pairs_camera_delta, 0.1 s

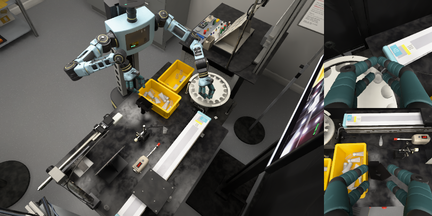R -140 -117 1297, 41 75 53, -61 65 -45, 36, tips 19 -26 131, 19 26 131, -19 26 131, -19 -26 131. L 303 -75 1412, 27 92 28, -90 35 -28, 0, tips 19 6 131, 19 -7 130, -19 -14 131, -19 16 131. Base. Camera 2110, 5 -53 -85

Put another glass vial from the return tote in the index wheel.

R: position x=+0 y=+0 z=+0 grip=+1 thumb thumb_x=+0 thumb_y=+0 thumb_z=+0 index index_x=+0 index_y=+0 index_z=+0 middle middle_x=+0 middle_y=+0 middle_z=+0 ring ring_x=+0 ring_y=+0 ring_z=+0 | L: position x=+0 y=+3 z=+4 rotation rx=-0.4 ry=+0.2 rz=-0.1 thumb thumb_x=+0 thumb_y=-2 thumb_z=-1 index index_x=+0 index_y=+3 index_z=-1 middle middle_x=+0 middle_y=+6 middle_z=-2 ring ring_x=+0 ring_y=-6 ring_z=-2
